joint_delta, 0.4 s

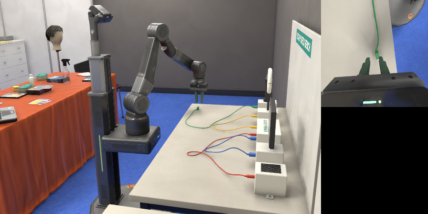R joints -54 31 92 0 57 -26, 384 330 864, 1 1 -100, -98 19 0, 26. Torso joints 350. Base. Camera 690 -1828 1472, -25 93 -28, 97 25 -3

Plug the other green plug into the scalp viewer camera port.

R488494512503497482500 B500500500
